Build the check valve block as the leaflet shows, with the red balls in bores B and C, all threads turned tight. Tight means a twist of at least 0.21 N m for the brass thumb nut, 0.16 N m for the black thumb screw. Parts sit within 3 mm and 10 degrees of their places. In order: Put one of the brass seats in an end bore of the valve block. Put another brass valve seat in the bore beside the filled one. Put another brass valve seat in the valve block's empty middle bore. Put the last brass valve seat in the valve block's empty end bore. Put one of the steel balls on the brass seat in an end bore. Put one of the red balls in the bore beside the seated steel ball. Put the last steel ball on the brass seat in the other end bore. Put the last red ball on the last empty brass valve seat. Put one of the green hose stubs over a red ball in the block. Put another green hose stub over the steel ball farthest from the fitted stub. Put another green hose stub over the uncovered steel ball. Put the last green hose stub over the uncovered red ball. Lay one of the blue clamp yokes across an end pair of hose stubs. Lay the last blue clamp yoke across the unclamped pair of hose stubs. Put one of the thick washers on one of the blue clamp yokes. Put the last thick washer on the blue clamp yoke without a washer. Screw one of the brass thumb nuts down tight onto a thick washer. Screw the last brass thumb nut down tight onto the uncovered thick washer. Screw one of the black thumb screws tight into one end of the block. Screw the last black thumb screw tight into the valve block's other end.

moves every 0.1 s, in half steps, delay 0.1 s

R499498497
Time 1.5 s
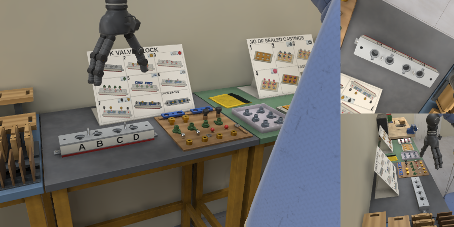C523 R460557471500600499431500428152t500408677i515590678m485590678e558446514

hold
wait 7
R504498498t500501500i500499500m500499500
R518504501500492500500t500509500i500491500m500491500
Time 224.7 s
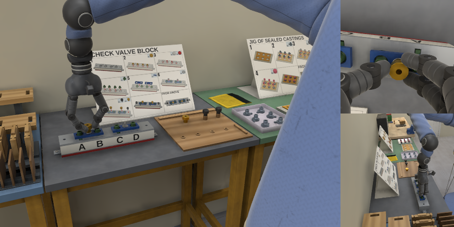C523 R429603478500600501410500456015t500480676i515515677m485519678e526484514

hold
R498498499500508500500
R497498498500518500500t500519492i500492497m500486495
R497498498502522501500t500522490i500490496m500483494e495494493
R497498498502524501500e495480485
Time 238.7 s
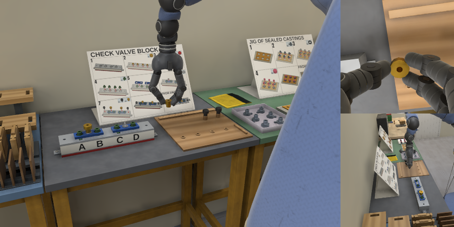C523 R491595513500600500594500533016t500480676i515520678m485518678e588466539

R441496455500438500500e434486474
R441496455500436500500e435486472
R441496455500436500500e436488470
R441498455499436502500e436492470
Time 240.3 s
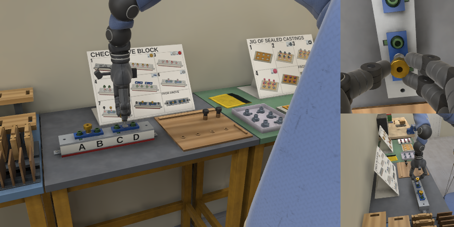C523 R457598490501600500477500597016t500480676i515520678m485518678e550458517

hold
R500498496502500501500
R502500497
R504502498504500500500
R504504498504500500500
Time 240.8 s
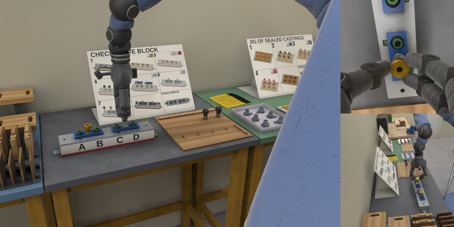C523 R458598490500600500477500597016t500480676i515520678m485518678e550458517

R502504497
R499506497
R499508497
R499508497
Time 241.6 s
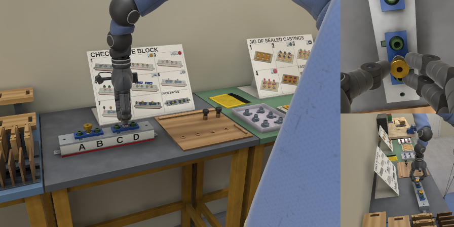C523 R458602490500600502477498597016t500481676i515519678m485518678e548460517

R499496497
hold
hold
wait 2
R501498498502506501500
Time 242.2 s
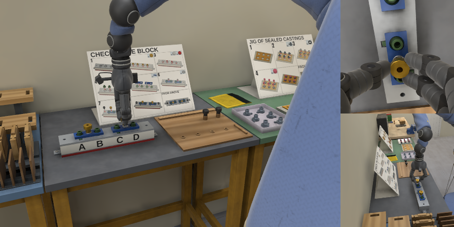C523 R458602490500600502477498597016t500481676i515519678m485518678e548460517

R499498497502542501500t500508498i500493498m500493498
R498498496500582500500t500510496i500491497m500491497
R497498498499602502500
R498498499499604502500t500510496e502538524
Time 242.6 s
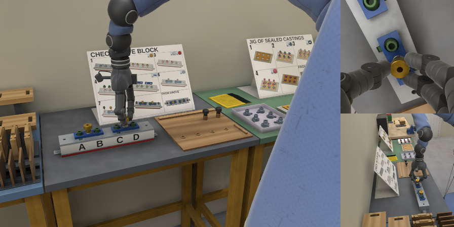C523 R457602490501600502516498599015t500481676i515519678m485518678e548463519

R498498499499604502500
R498498499499602502500
R500498500501600503500
R501498498501600503500e502534520
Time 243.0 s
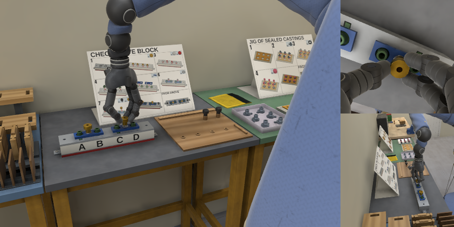C523 R457602490501600501579499561014t500481676i515518678m485517678e549471525

R501498498500602500500
R501498498500602500500
R501498498501602503500e503534518
R504498498501600503500
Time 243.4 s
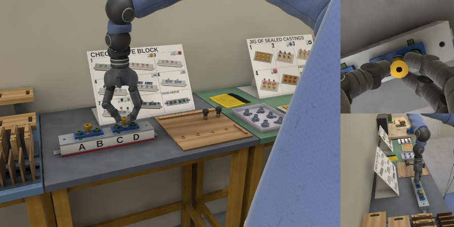C523 R457602491500600500600500491014t500481676i515518678m485517678e550477529

R504498498502600501500
R502498497500600500500e500532512
R502498497500600500500
R504498498500602500500
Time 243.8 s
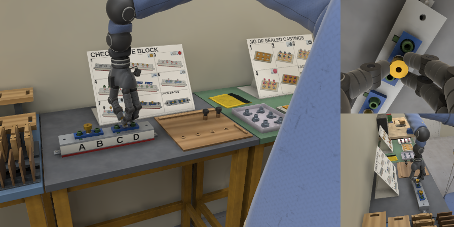C523 R457602491500600501561500421015t500480676i515518677m485516678e552485533

R505498496500602500500e500530512
R503498495500602500500
R503498495502600501500
R504498493502600501500e501526510
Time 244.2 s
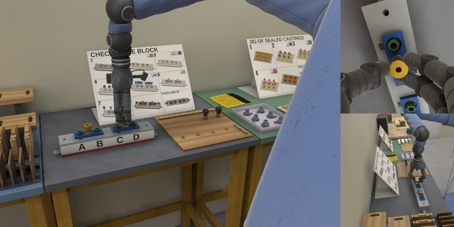C523 R457602491500600501500501400014t500480676i515517677m485516678e552489535

R504498493499598502500e500524507
R504498493499594502500e500524507
R504498493500590500500e498498499
R502498492500592500500e498490496
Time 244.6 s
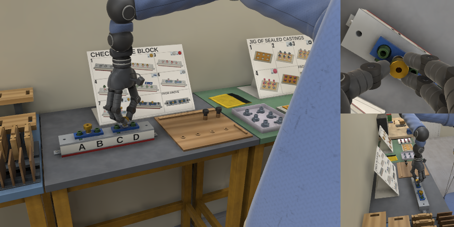C523 R458602491500600501429500430014t500480676i515517677m485517678e552493536

R502498492500596500500e497506501
R502498492499594502500e498518503
R502498492499592502500e497510501
R501498491500590500500t500507498i500496499m500495499e498490496
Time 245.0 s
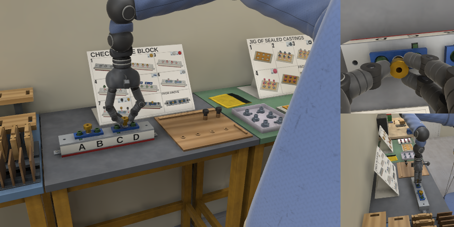C523 R458602491500600501400500492014t500480676i515518677m485517678e552493536

R501500491500594500500t500501500i500499500m500499500e495498497
R500498493500586500500t500498500i500501500m500501500e497508501
R500500493499550502500t500497500i500502500m500502500
R500500496t500496500i500504500m500503500
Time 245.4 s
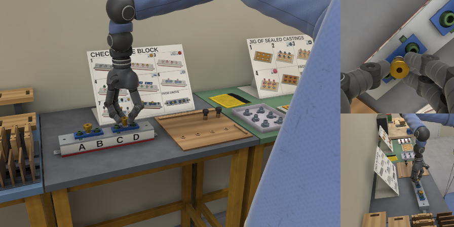C523 R458602491500600501411500545018t500479676i515519678m485519679e552493536

R500498496500502500500t500496500i500504500m500503499
R500498496t500498500
hold
hold
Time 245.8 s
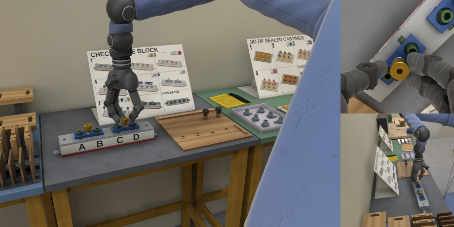C523 R458602490500600501412500547025t500475676i515523678m485523678e552493536

hold
R501498498
Rm500502500
Rt500499500i500501500
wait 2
R501498498500462500500i500501500e499460486
R501498498501422498500e499444481
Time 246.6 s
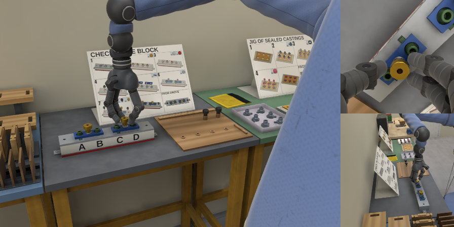C523 R458603490500600500410500545027t500474676i515524678m485525678e552493536

R501492498500406500500
R501496498500404500500e501476491
R501498503500402500500
R498496499501402498500
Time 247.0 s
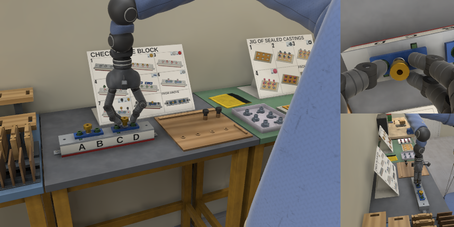C523 R458603491500600501403500477028t500474677i515524678m485525678e552484533

R498496499501402498500e494478487
R497496498501400498500
R498496499500400500500e497472485
R499498497500404500500e498484492
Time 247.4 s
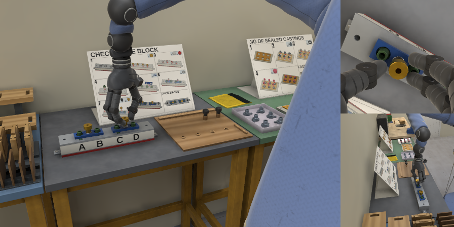C523 R458602491500600501442501418028t500474677i515524678m485525678e551478530

R501496498501410498500
R499498497501412498500
R498498496501406498500
R498496496500400500500
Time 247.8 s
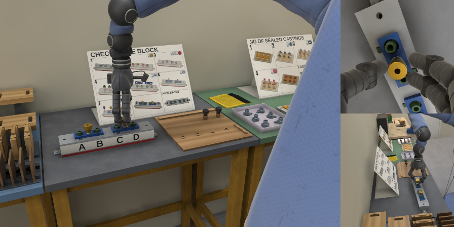C523 R458603491500600501506501400028t500474677i515524678m485525678e551474527

R499496497500398500500e497474482
R499496497501398498500
R499496495501396498500e491470476
R498496496500396500500
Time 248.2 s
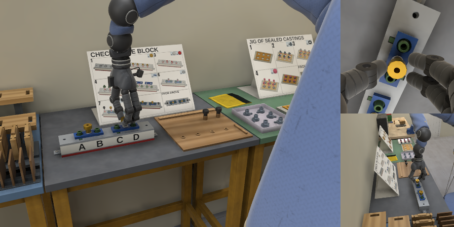C523 R457602491500600501573501431028t500474677i515524678m485525678e550468523

R499498497498398499500e492472477
R502498497501398498500
R500496496501398498500
R500496496500398500500e492472474
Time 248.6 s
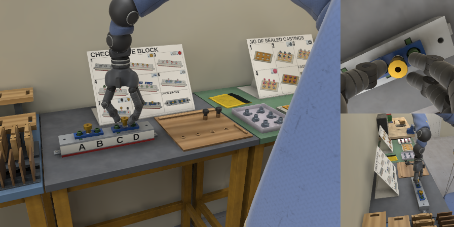C523 R457602491500600501600500510028t500474677i515524678m485525678e548459516

R500498496500398500500
R502496497500398500500
R502496497501398498500e488472468
R502496497501398498500
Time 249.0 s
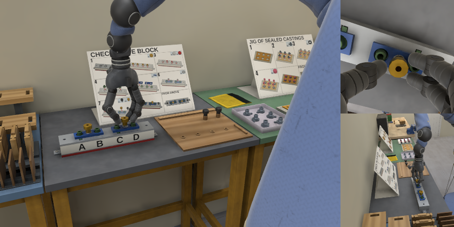C523 R457602490500600501572500569028t500474677i515524678m485525678e547454512

R502498497500398500500e488472465
R502496497498398499500
R501496498499398497500
R501496498501398498500t500508500i500492500m500492500
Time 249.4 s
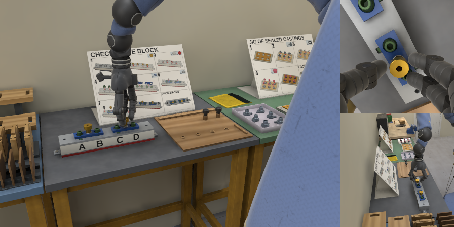C523 R458602490500600500506500600028t500474677i515524678m485525678e545446504

R502498497500398500500t500502500i500499500m500499500e485476462
R502496497500414500500t500501500i500499500m500499500
R501496498500452500500t500505500i500501500m500495500
R501498498500484500500t500505500m500496500
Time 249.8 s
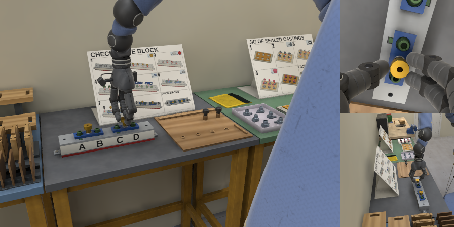C523 R458602490500600501443499582022t500477677i515522678m485522678e542440495

Rt500505500m500499500
Rt500502499i500498500m500499499
Rt500506497i500495498m500496498
Rt500510495i500492497m500492497
Rt500508497i500494498m500493498
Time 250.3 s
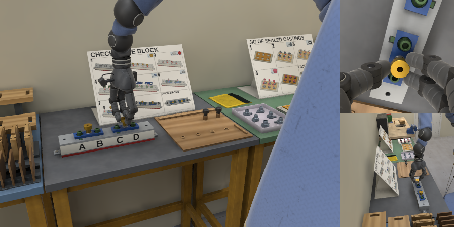C523 R458602490500600500441500581017t500481676i515521678m485520678e542440494

Ri500496499m500494499
Rt500507498m500495499
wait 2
R499498497500542500500t500507497e506526533
R498498496500584500500
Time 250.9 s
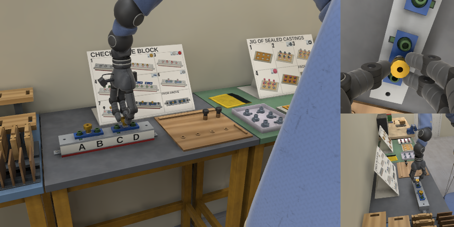C523 R458602490500600500441500581016t500481676i515520677m485519678e542440495

R498498499499602502500t500508497i500494499m500493498
R498496499501604503500t500509497
R499498497502604501500t500511496i500494498m500493497
R499498497500604500500t500512496i500494498e504536537
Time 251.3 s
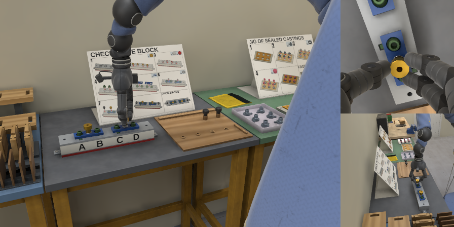C523 R458602490500600500504500600015t500481676i515519678m485518678e545447505

R499498497500602500500
R500498500500604500500m500493498
R501498498500604500500
R503498499502604501500e505536531
